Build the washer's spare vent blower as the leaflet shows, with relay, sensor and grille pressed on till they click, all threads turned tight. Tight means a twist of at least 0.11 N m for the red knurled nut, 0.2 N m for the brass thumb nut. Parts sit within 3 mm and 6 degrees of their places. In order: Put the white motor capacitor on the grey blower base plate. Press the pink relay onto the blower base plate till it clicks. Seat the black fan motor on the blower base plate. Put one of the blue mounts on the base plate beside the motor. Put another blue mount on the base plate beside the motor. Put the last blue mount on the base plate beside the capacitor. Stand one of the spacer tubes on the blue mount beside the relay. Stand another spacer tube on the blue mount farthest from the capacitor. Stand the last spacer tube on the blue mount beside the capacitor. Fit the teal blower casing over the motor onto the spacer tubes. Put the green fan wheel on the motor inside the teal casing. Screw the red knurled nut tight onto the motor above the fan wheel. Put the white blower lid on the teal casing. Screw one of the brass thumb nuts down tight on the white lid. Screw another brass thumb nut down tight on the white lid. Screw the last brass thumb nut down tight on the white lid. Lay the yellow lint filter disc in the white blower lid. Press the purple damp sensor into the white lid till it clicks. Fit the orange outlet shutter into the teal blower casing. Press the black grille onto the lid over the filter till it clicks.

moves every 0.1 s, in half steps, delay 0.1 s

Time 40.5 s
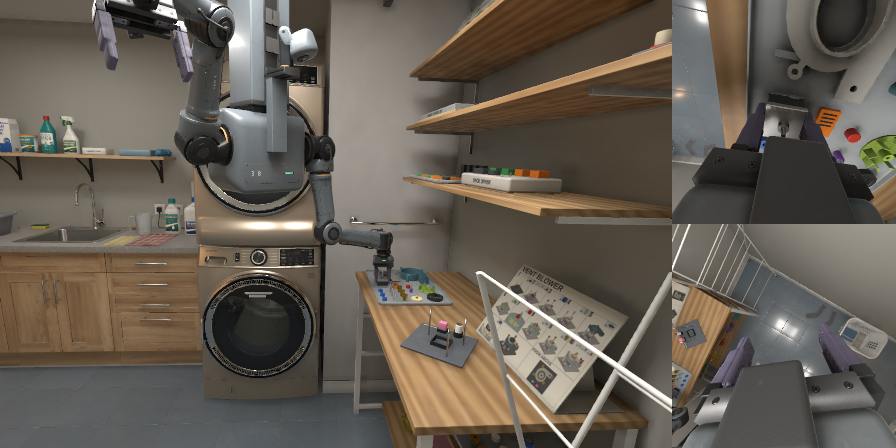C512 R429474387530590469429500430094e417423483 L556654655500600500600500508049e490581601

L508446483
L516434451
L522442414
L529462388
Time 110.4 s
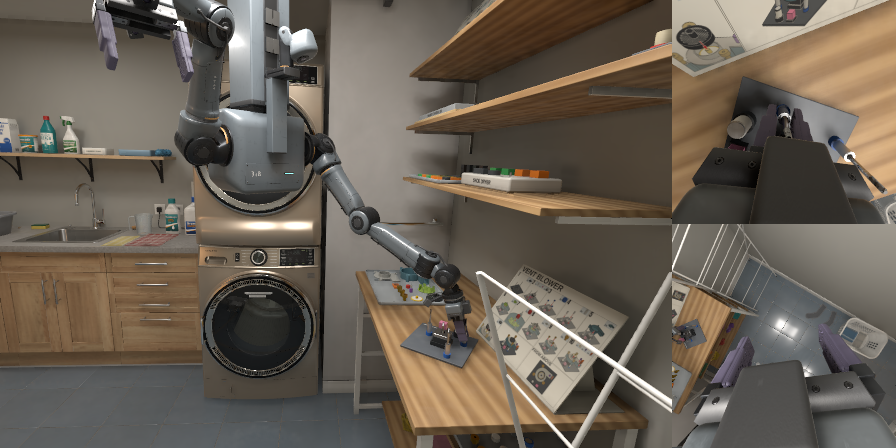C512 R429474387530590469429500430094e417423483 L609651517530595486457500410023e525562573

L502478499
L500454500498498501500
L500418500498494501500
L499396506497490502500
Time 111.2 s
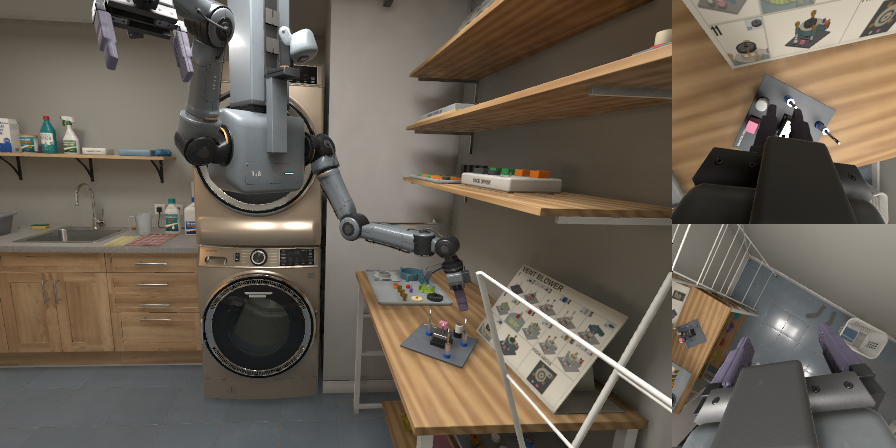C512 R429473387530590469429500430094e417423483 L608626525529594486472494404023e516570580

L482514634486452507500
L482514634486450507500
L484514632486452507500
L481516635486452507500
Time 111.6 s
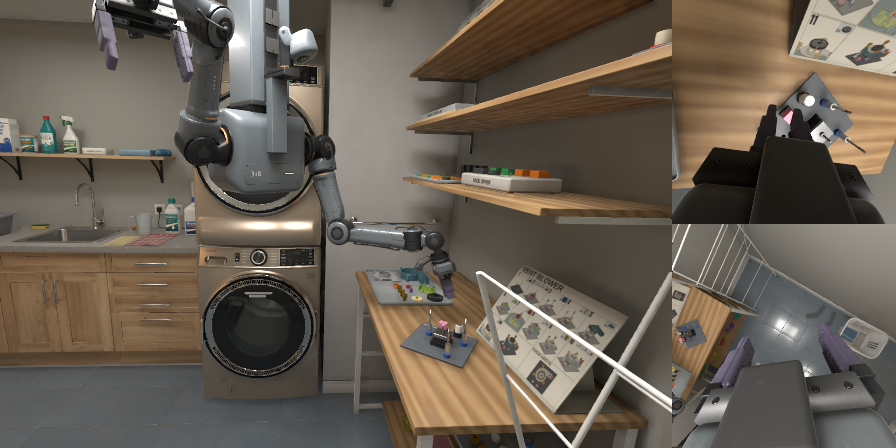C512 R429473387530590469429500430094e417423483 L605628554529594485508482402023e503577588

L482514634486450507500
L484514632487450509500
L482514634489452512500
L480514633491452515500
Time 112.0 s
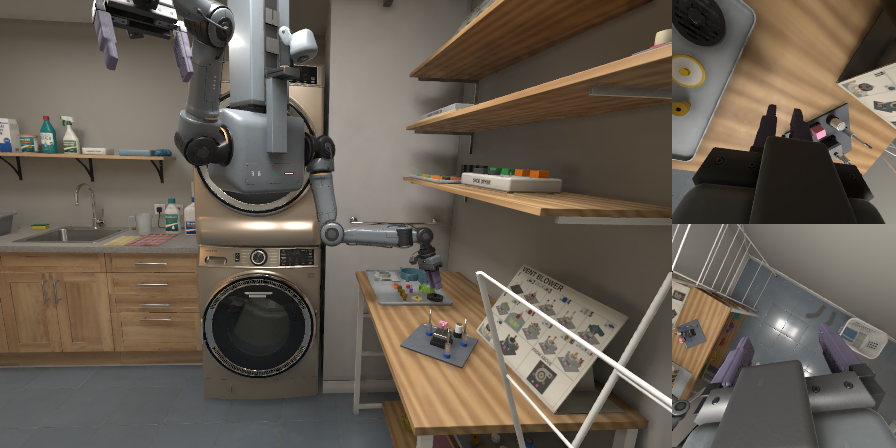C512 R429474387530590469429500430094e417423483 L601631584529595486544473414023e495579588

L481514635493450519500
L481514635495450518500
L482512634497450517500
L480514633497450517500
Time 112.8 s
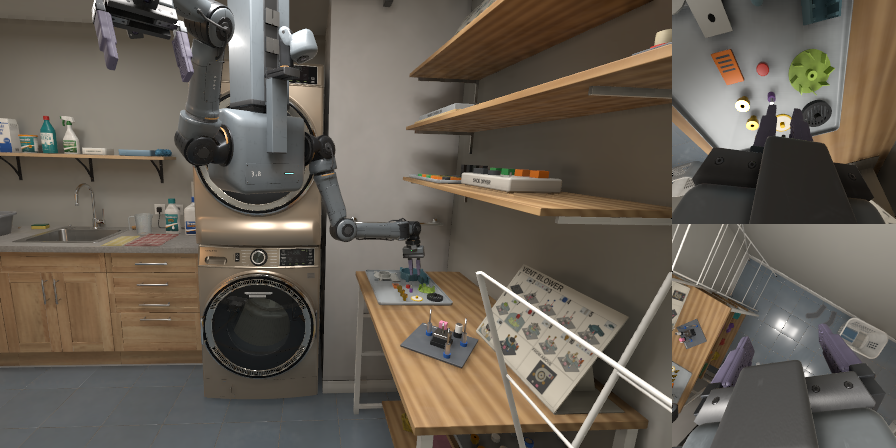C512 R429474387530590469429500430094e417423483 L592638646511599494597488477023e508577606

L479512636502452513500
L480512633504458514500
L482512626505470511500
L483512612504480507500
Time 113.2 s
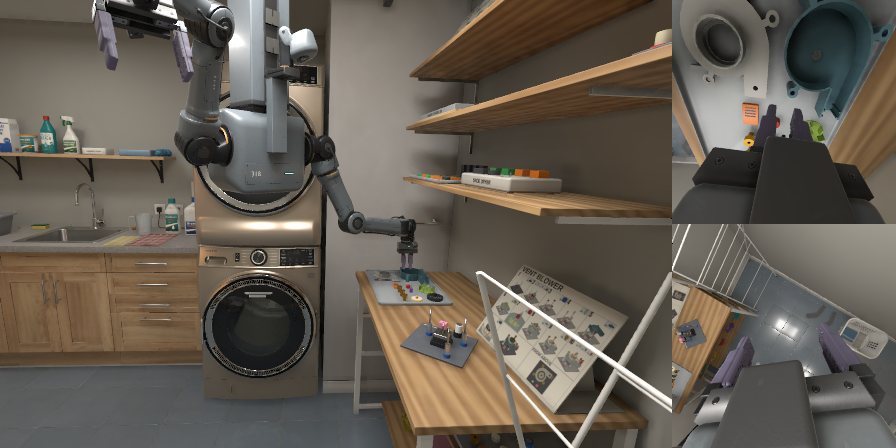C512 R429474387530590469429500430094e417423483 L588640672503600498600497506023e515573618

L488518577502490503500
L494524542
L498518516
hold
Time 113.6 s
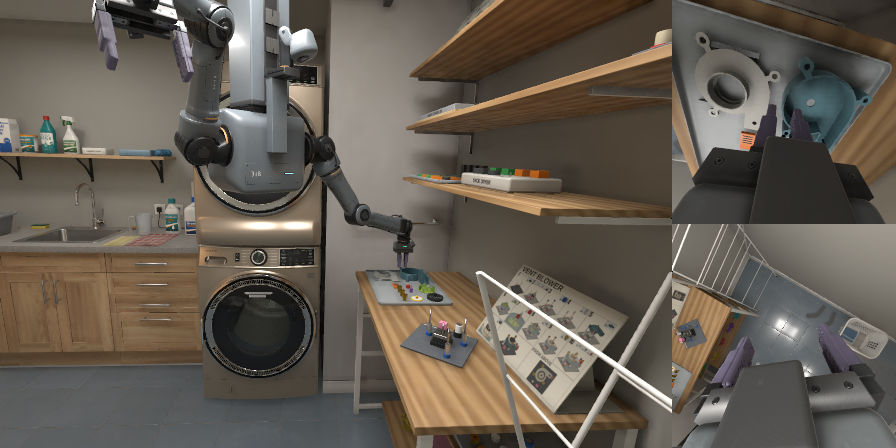C512 R429474387530590469429500430094e417423483 L586645687500600499599500512023e522565629

hold
L499500498502500499495
hold
hold
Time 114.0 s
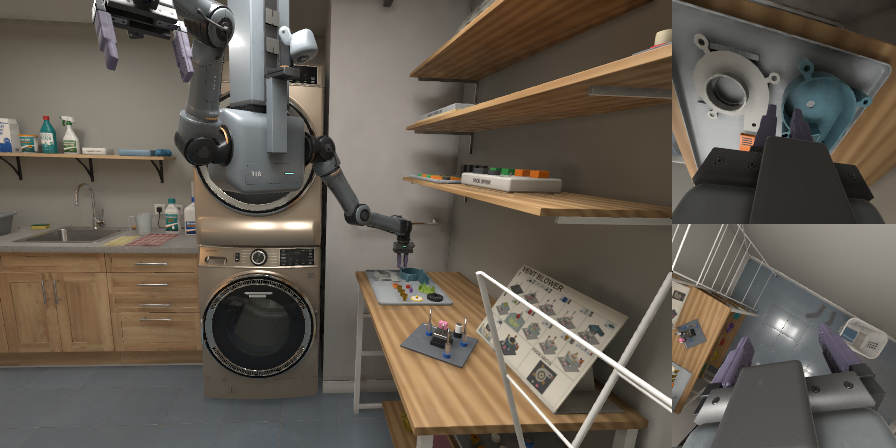C512 R429474387530590469429500430094e417423483 L586645687501600500599499512023e521566629

hold
hold
hold
L501512502499498503500
L501524502
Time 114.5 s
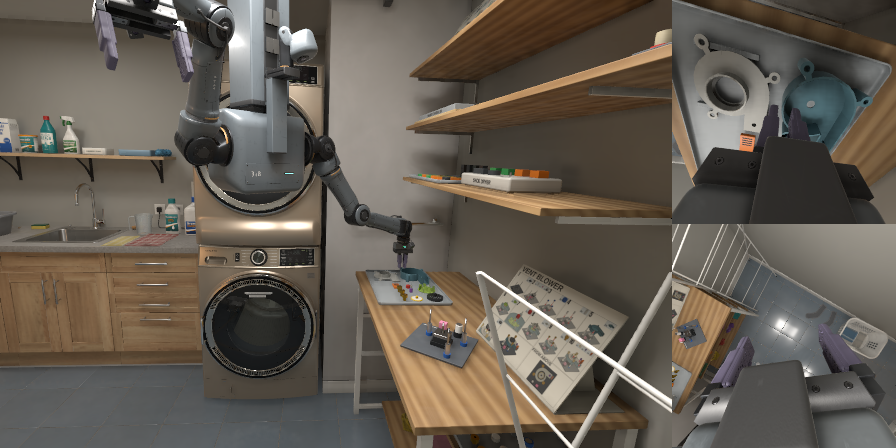C512 R429474387530590469429500430094e417423483 L586645687501600500599499512018e521566629

L501534502
L498542501
L500536500
L502524499
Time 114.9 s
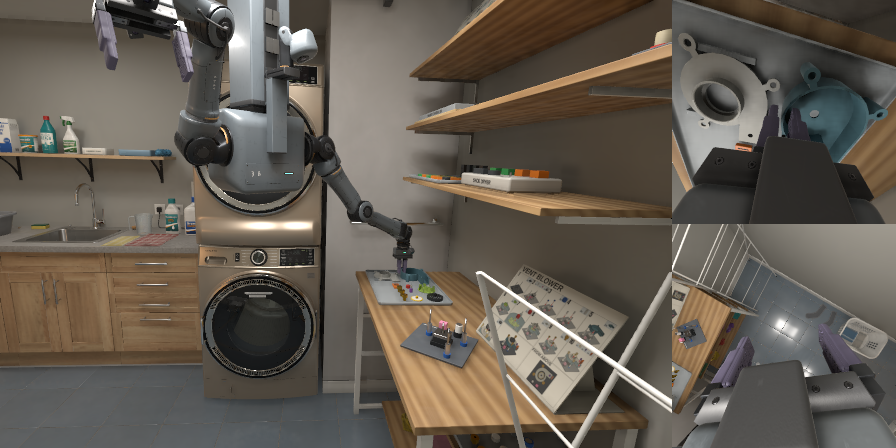C512 R429474387530590469429500430094e417423483 L586653687500600499599500513018e524563632

L500512500
hold
hold
hold
L500500500501500502482
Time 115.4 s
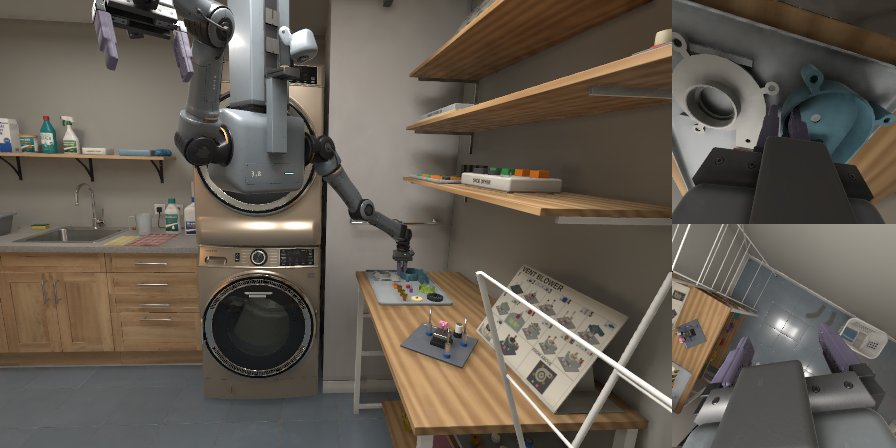C512 R429474387530590469429500430094e417423483 L586655687500600500599500513018e526561633

hold
hold
hold
hold
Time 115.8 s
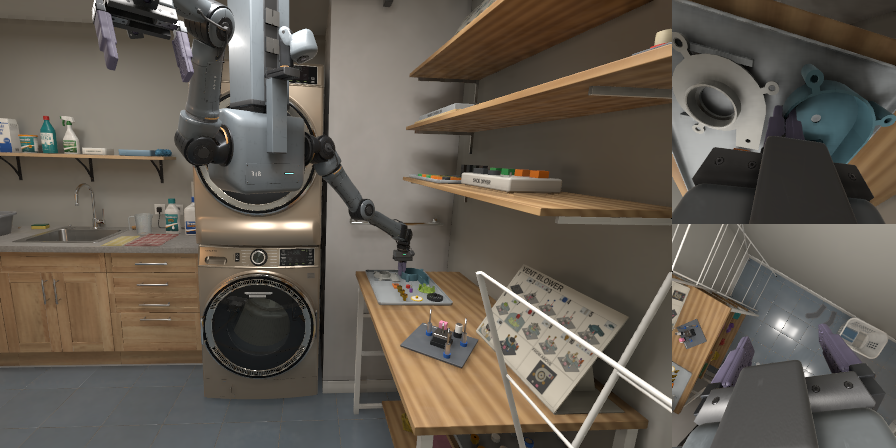C512 R429474387530590469429500430094e417423483 L586655687499600500599501513005e526561633

hold
L500496500
L499478498
L502456492
L504444462500506500500
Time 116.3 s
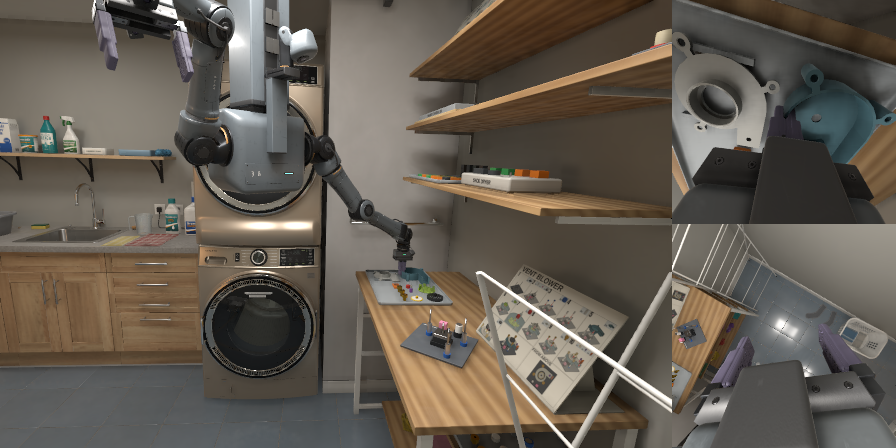C512 R429474387530590469429500430094e417423483 L586652687499600500599501513004e524564630

L508444425500516500500
L510460391499532498500
L512474373499546498500
L511480364498556501500
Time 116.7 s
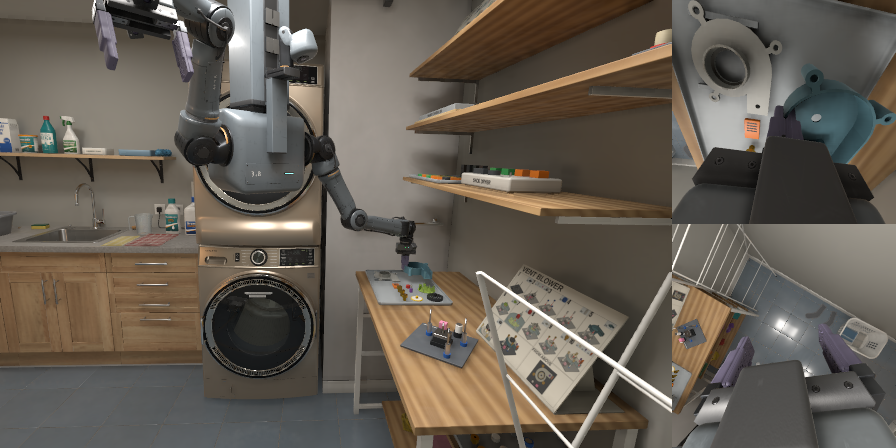C512 R429474387530590469429500430094e417423483 L587642673500600501600500500004e516571621

L513480363498560501500
L512482365500562500500
L512482365500564500500
L512482365500564500500
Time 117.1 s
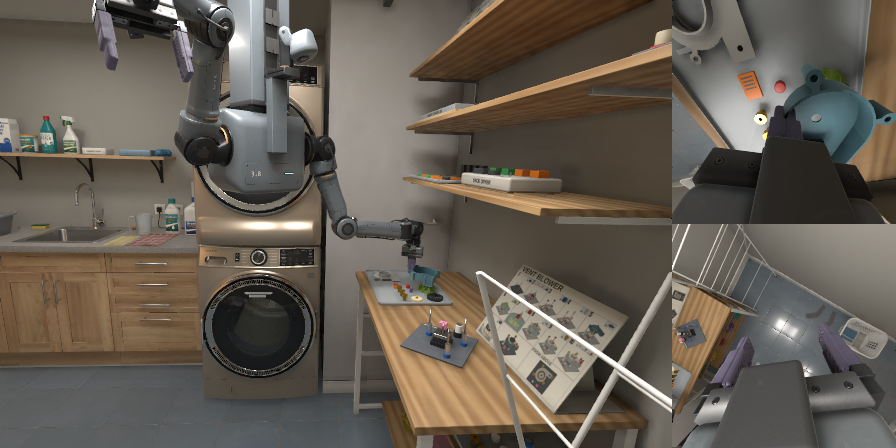C512 R429474387530590469429500430094e417423483 L589637643500600501591501458004e506577611

L514482364498564501500
L514482364498562501500
L515480366499562498500
L512480365499564498500
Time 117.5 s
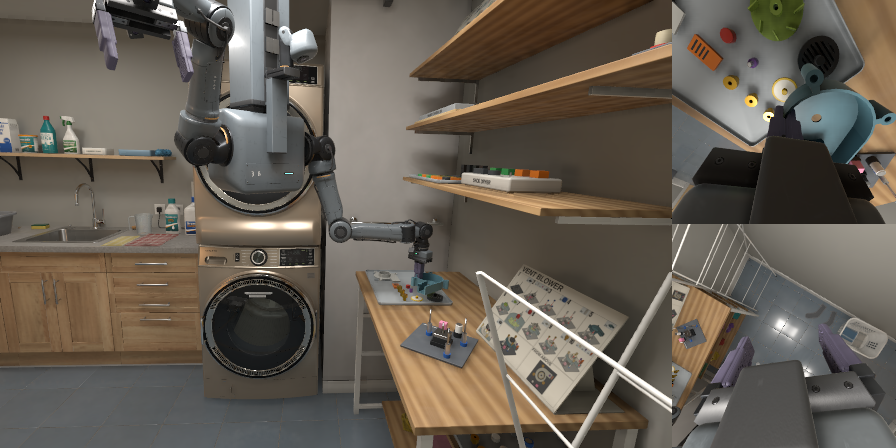C512 R429474387530590469429500430094e417423483 L592633613499600501561501421004e502579606

L511482364498564501500
L514480364498562501500
L513480367498562501500
L513480367497562499500
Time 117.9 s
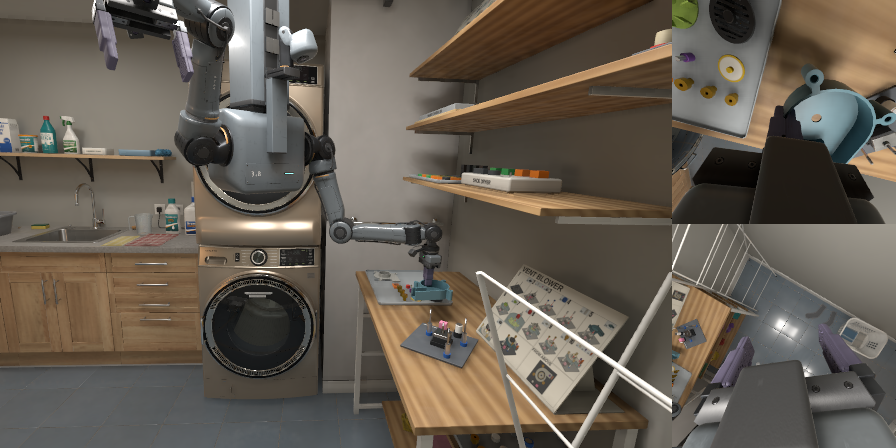C512 R429474387530590469429500430094e417423483 L594629584500600501518501402004e505578599

L513480367499562498500
L513480367500560500500
L513480367498554501500
L512484373498542501500
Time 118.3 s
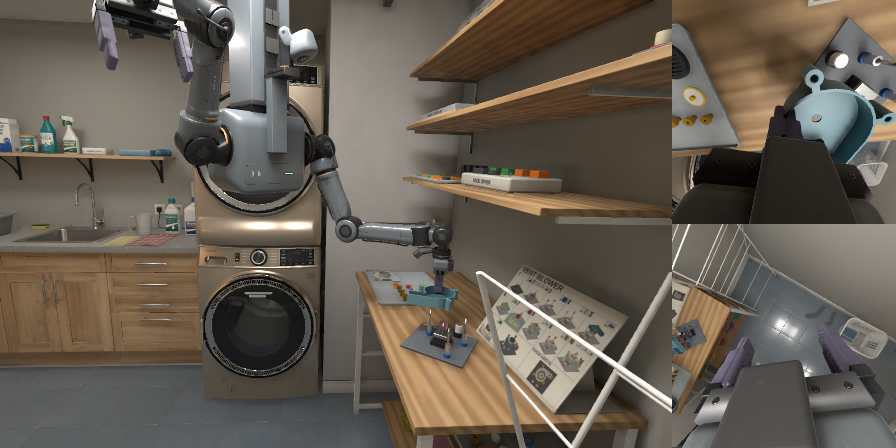C512 R429474387530590469429500430094e417423483 L597625551500600501466501406004e516572586

L509492386498530501500
L507512426
L503530465497504499500
L499526491
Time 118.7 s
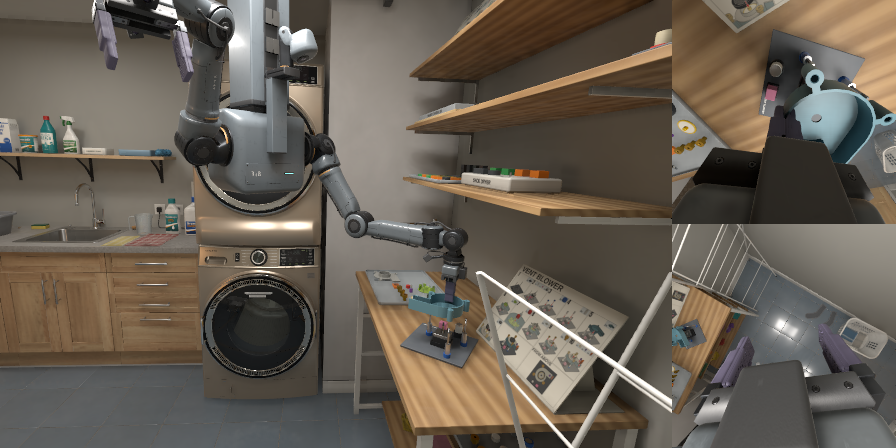C512 R429473387530590469429500430094e417423483 L599624531500600501449501414004e521566578

hold
L500500500500500500500
L500500500
hold
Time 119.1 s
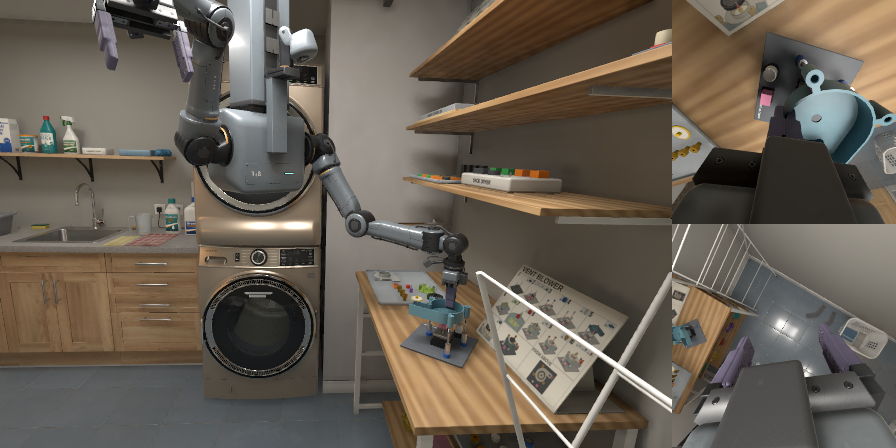C512 R429474387530590469429500430094e417423483 L599627530500600500449500414004e522566577

hold
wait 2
L500502500
L500506500
L500508500498500501500
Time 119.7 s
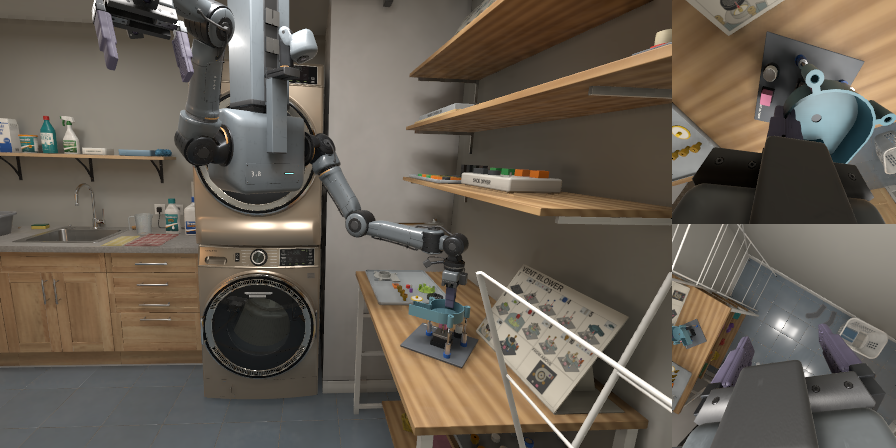C512 R429474387530590469429500430094e417423483 L599628530500600501449501414004e522566577

L502506499
L499506498
L499506498
L500506500
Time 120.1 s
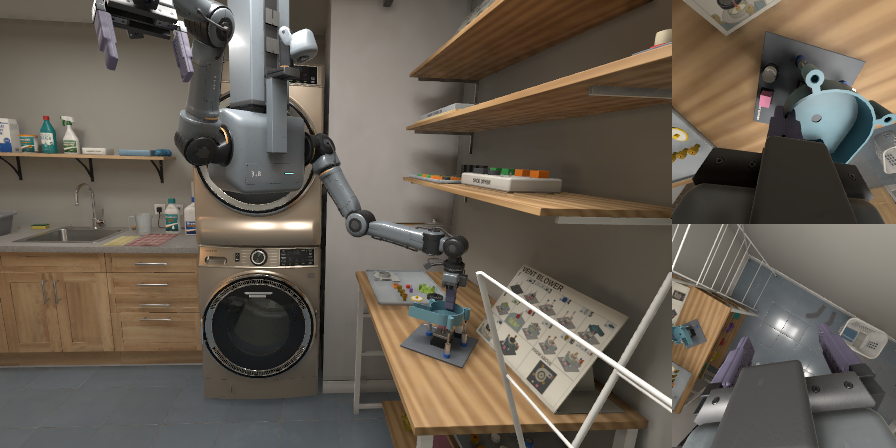C512 R429474387530590469429500430094e417423483 L599629530500600500449500414004e522566577

hold
hold
hold
L500512500
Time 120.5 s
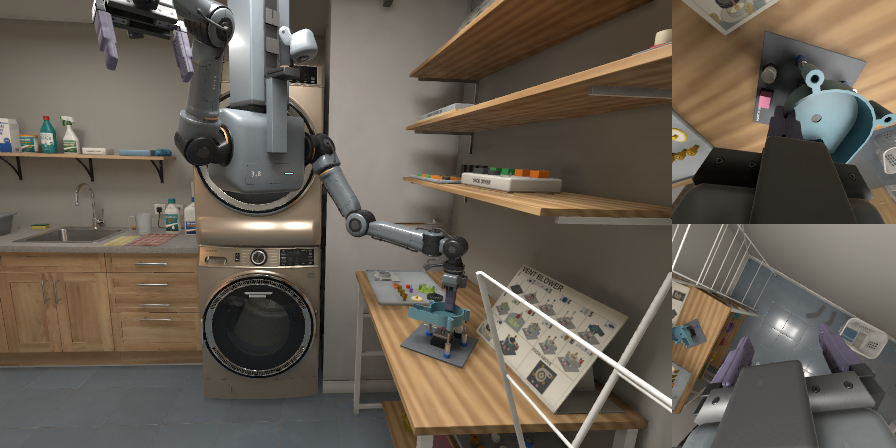C512 R429474387530590469429500430094e417423483 L599630530500600500449500414004e522566577

L500528500
L500540500
L500544500e516490502
L500540500e516490502
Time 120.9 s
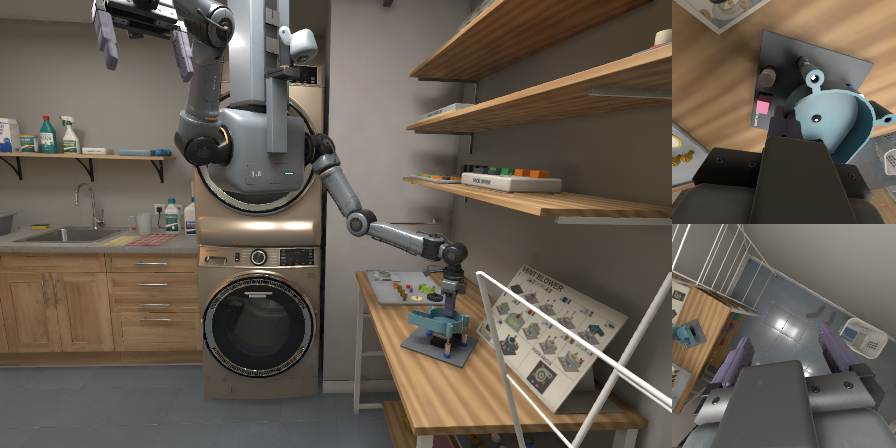C512 R429474387530590469429500430094e417423483 L599637529500600500449500414004e523565576

L501530502
L500516500
hold
hold
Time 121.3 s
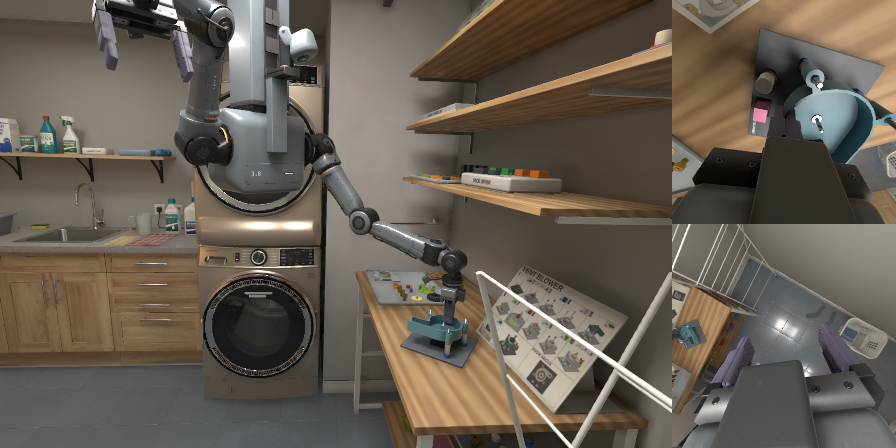C512 R429474387530590469429500430094e417423483 L599642530500600500449500414004e525563577

L498502501500500500521
hold
hold
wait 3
L502498499
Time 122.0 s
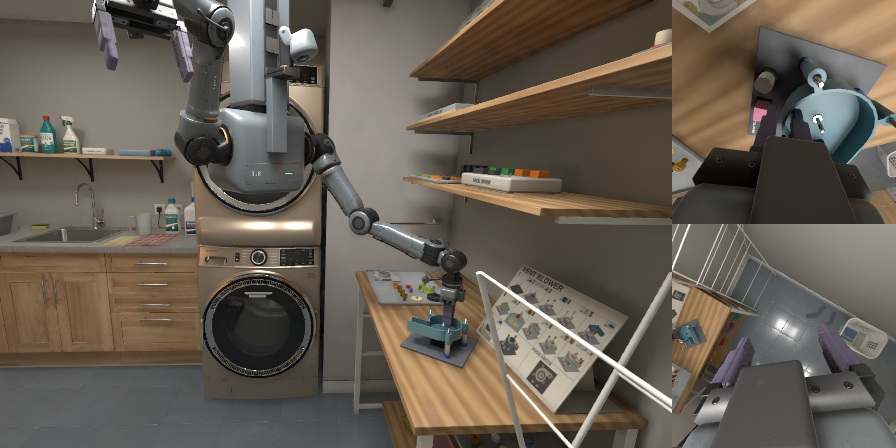C512 R429474387530590469429500430094e417423483 L598643530500600500449500414025e525564577

hold
L502488499
L500468500
L500450507500498500500
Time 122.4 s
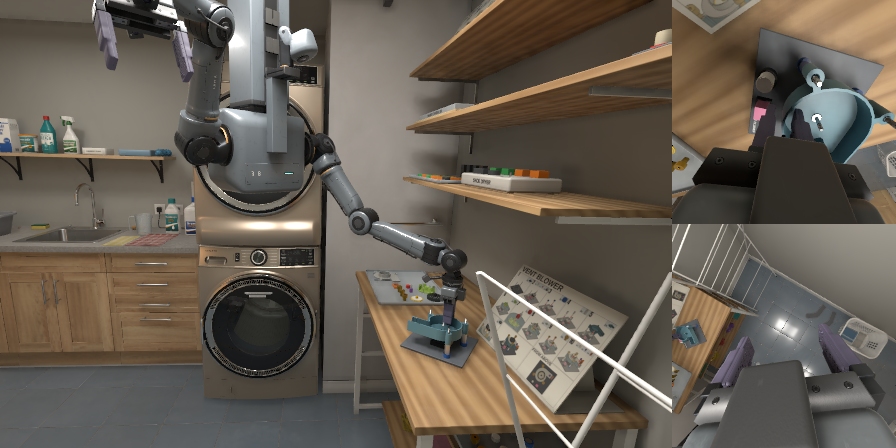C512 R429474387530590469429500430094e417423483 L599639530500600500449500414025e524564577

L503438522501494502500
L505452552501486502500
L508484588500476500500
L507512617500466500500
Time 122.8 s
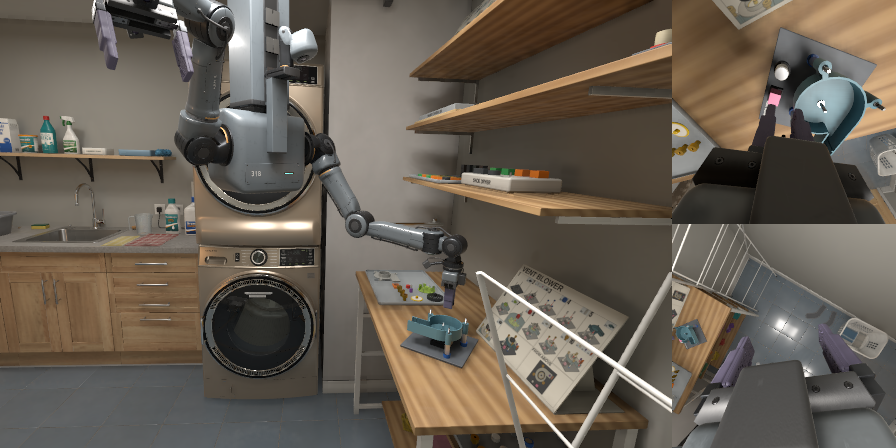C512 R429473387530590469429500430094e417423483 L600630537500600500456500410025e521567580

L510520628500460500500
L511518627502458499500
L511520627503458501500
L511520627500458500500
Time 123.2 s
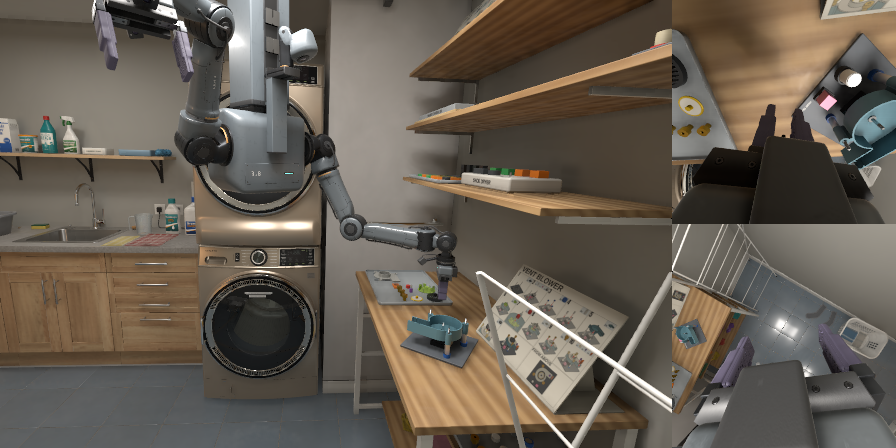C512 R429474387530590469429500430094e417423483 L602634565500600500484500401025e516573590

L511518627500456500500
L510518628501456502500
L511518627502458499500
L511518627502458499500
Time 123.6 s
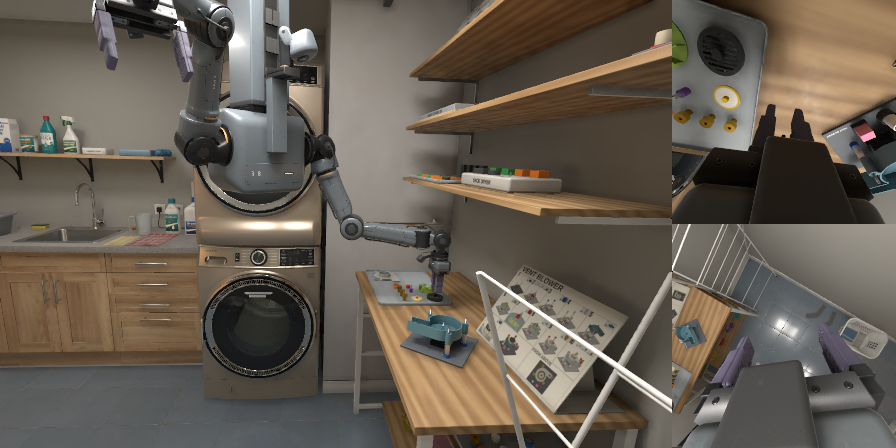C512 R429474387530590469429500430094e417423483 L605638593499600500518500402025e515574599

L509520626500458500500
L514518627500458500500
L511518627502458499500
L511516622502464499500
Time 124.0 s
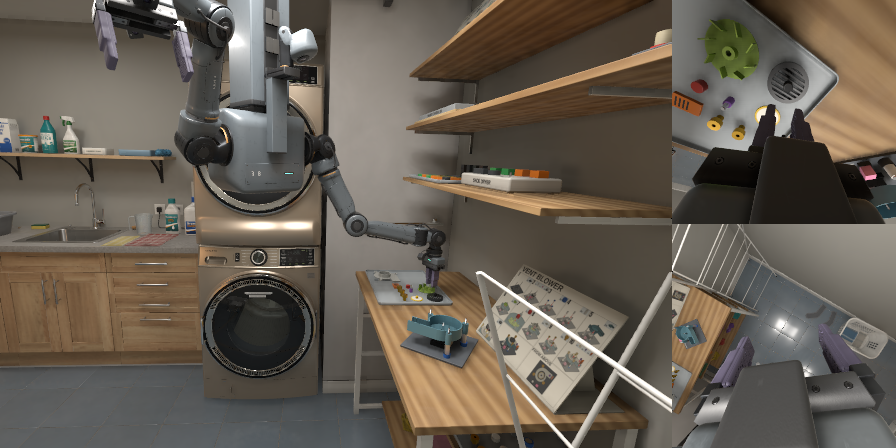C512 R429474387530590469429500430094e417423483 L607642621499600499548500412025e518572606

L510516613501474502500
L508518588500484500500
L505524552502494499500
L500524522
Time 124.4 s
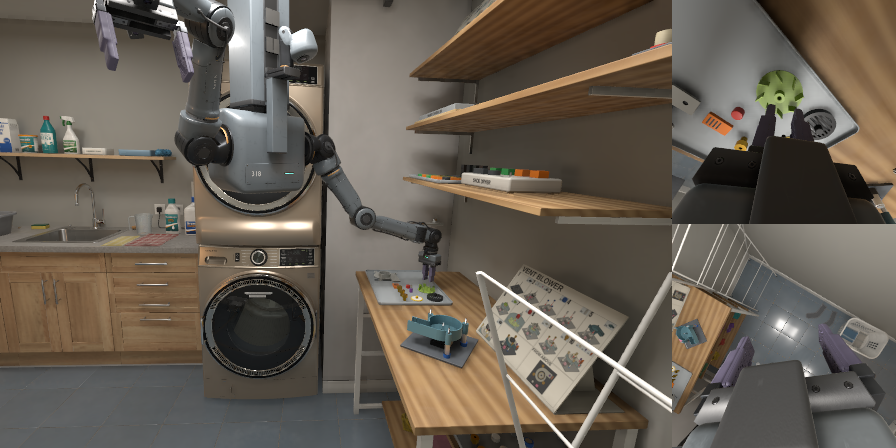C512 R429474387530590469429500430094e417423483 L609646643500600499563500422025e526567615

hold
L501502502
hold
hold
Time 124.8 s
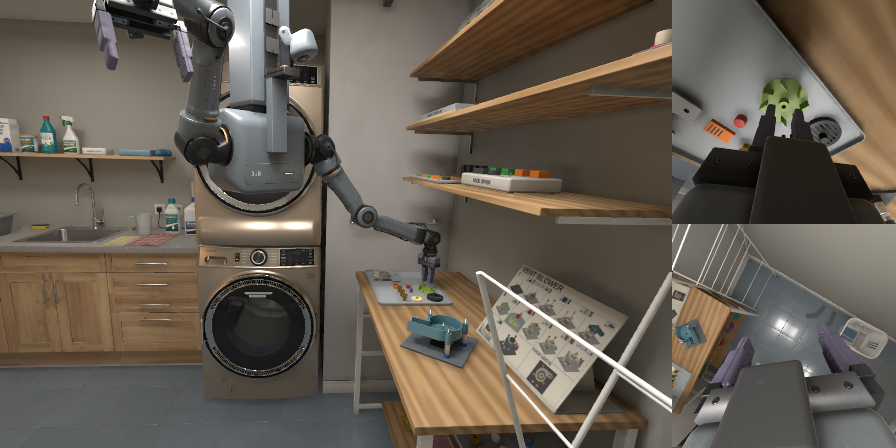C512 R429474387530590469429500430094e417423483 L609648645500600500562500422025e528565617

hold
L500518500
L499538498
L500542500
L500534500
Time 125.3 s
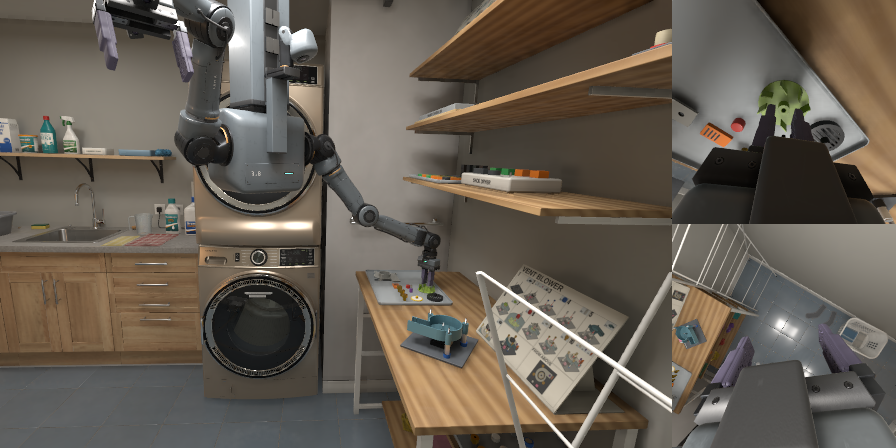C512 R429474387530590469429500430094e417423483 L609652644500600500562500422025e530563618

L500518500
hold
hold
hold
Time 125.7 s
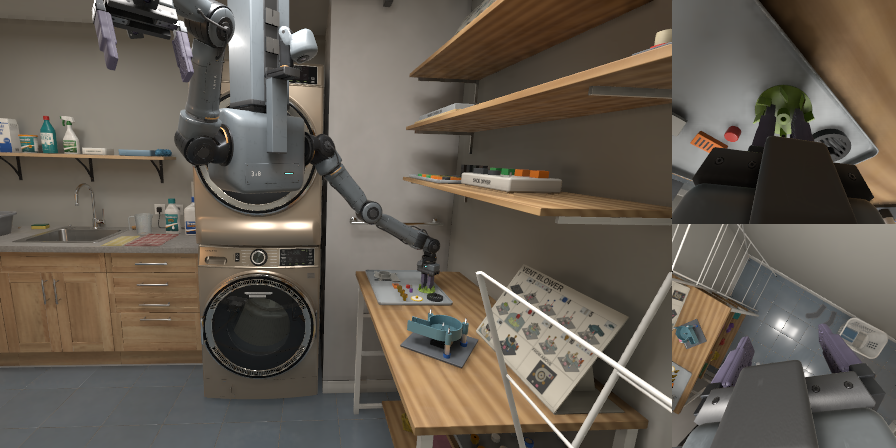C512 R429474387530590469429500430094e417423483 L609657644500600500562500422025e533561619

L500500500500500500475
hold
hold
hold
hold
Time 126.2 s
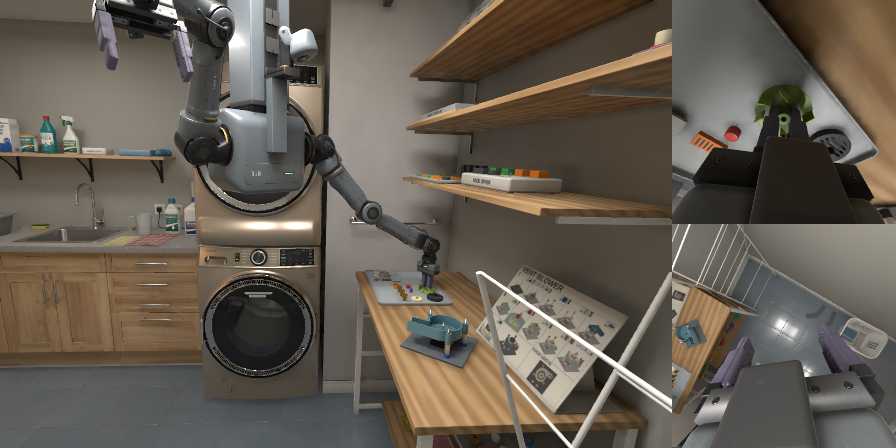C512 R429474387530590469429500430094e417423483 L609657644500600500562500422017e533561619

hold
L500490500
L502472499
L497458481500504500500
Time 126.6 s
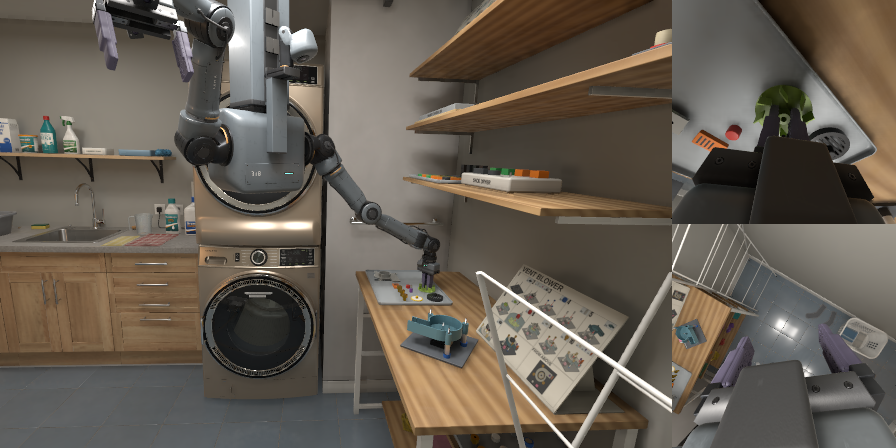C512 R429474387530590469429500430094e417423483 L609655644500600500562500422016e532561619

L493456452500508500500
L487462418500522500500
L485468393500542500500
L483474380498556501500
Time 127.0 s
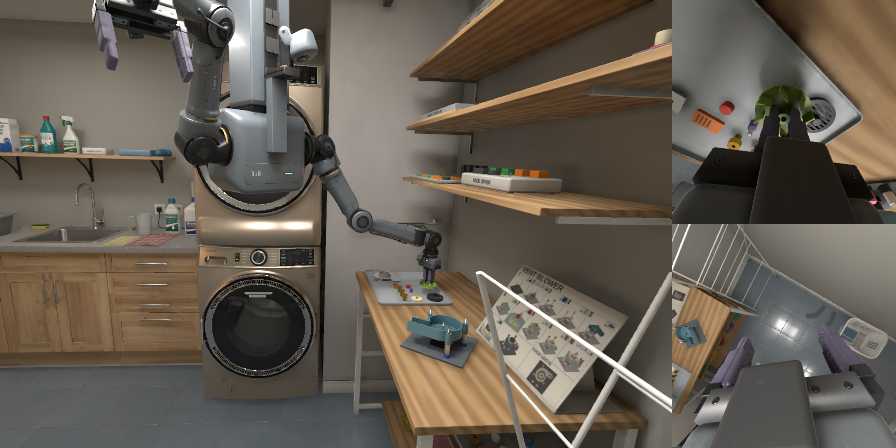C512 R429474387530590469429500430094e417423483 L607646632500600500552500415016e523569612

L484476377498564501500
L485474376500570500500
L484476377500570500500
L484476377498570501500
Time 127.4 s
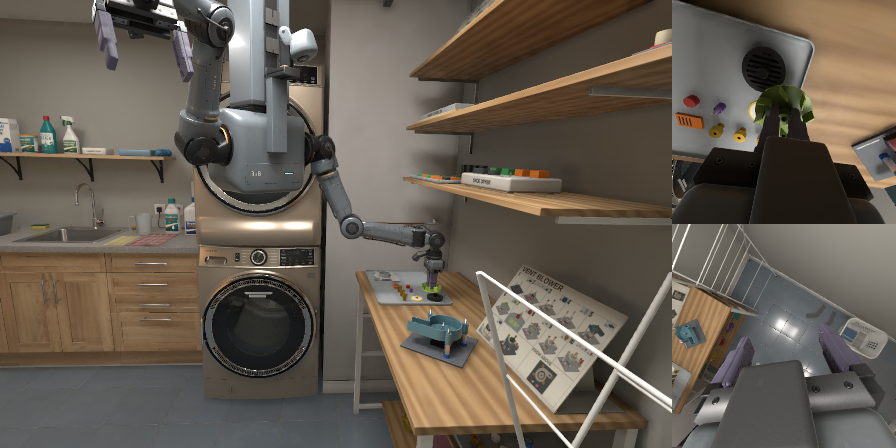C512 R429474387530590469429500430094e417423483 L603641605500600501505501400016e514574605

L485474378498570501500
L485474378498570501500
L483474380498570501500
L484474377500568500500
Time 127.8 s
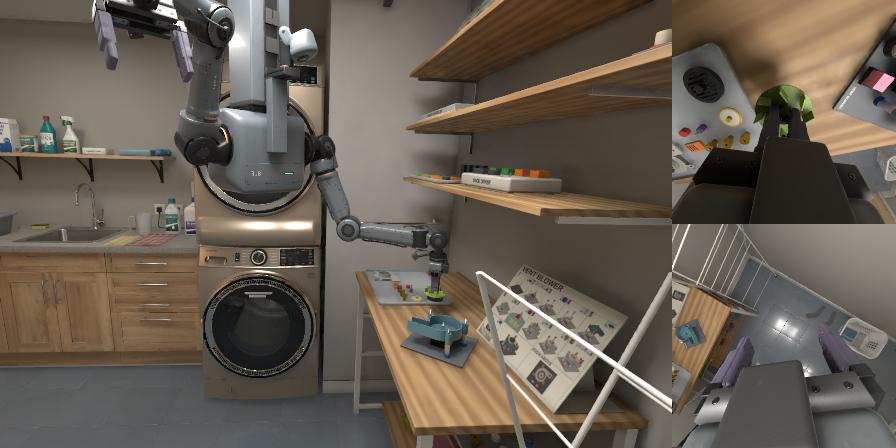C512 R429474387530590469429500430094e417423483 L599634575500600500447500415016e512575596

L485474378500568500500
L484474377498570501500
L485474378498568501500
L483474380500568500500
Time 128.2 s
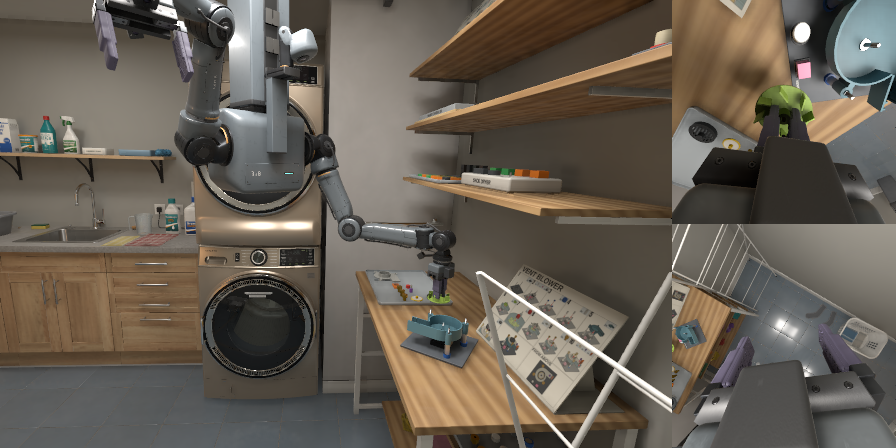C512 R429474387530590469429500430094e417423483 L596629551500600500415500447016e514573589

L483474380500568500500
L485492386498556501500
L487520401498540501500
L491540432500524500500
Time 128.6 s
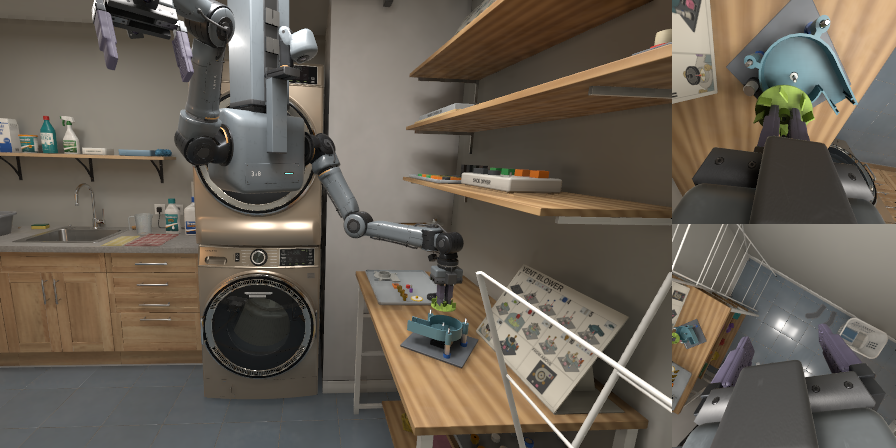C512 R429474387530590469429500430094e417423483 L592627523500600500400500494016e522565576

L495544467500510500500
L500534493
L501518502
hold
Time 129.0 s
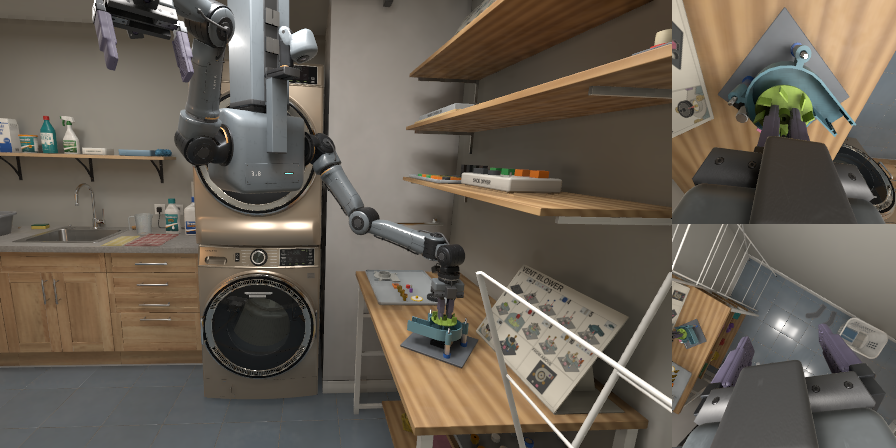C512 R429474387530590469429500430094e417423483 L591634519499600501400499499016e525563575

hold
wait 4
L500502500
L500504500
L500506500
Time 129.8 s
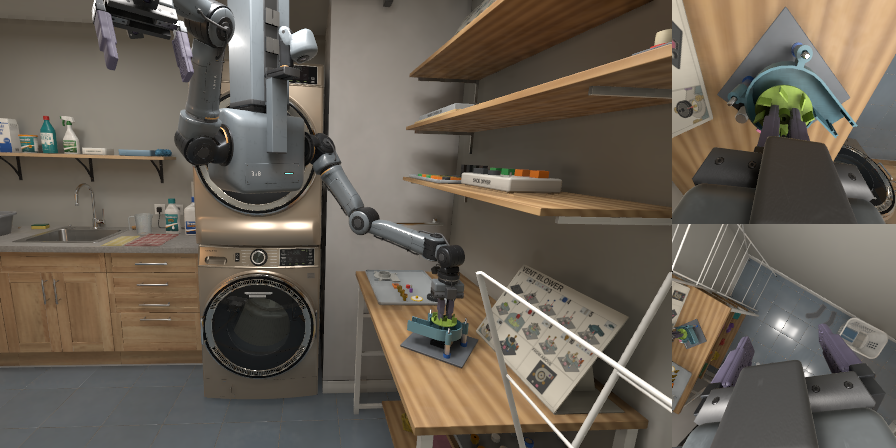C512 R429474387530590469429500430094e417423483 L591635519500600500400500498016e525563575

L500508500499500498500
L500508500
L498508501
L500506500
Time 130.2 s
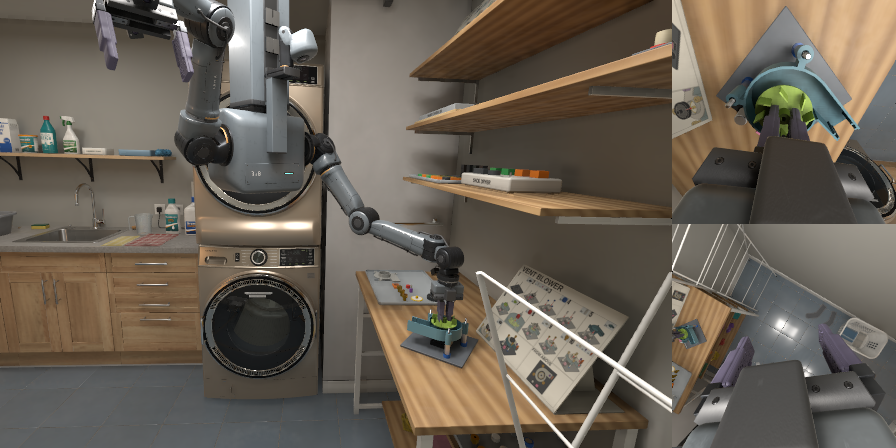C512 R429474387530590469429500430094e417423483 L591636519500600500400500498016e525563575

hold
hold
L500500500
hold
L500506500
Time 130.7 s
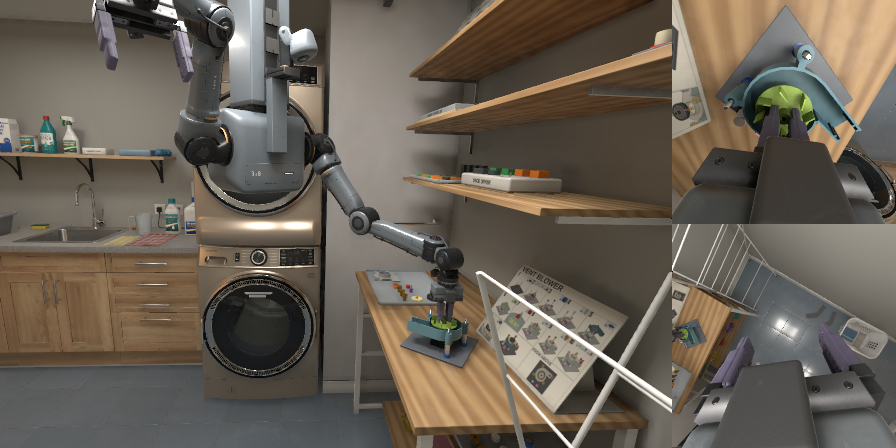C512 R429474387530590469429500430094e417423483 L591637519500600500400500498016e525563575

L500518500
L500526500
L500526500
L500520500
